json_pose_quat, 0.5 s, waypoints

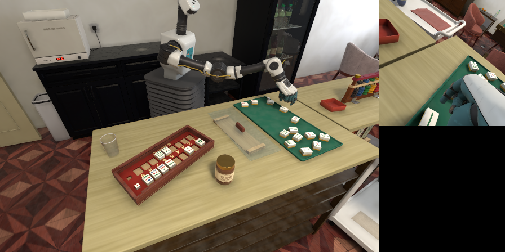R 766 -43 74, 3 19 -98, 93 -36 -4, 28, tips 15 17 124, 15 77 126, 7 43 74, -10 40 66, -21 40 59. Base. Camera 777 -1123 611, -42 69 -60, 86 50 -3
{"arm": {"position": [0.766, -0.043, 0.074], "rotation": [0.071, -0.821, -0.562, -0.068], "gripper": 0.028, "thumb": [0.015, 0.017, 0.124], "index": [0.015, 0.077, 0.126], "middle": [0.007, 0.043, 0.074], "ring": [-0.010, 0.040, 0.066], "little": [-0.021, 0.040, 0.059]}, "base": [0.000, 0.000, 0.000]}

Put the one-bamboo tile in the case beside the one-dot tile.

{"arm": {"position": [0.767, -0.042, 0.030], "gripper": 0.030, "thumb": [0.015, 0.016, 0.124], "index": [0.015, 0.078, 0.126], "little": [-0.022, 0.039, 0.059]}}
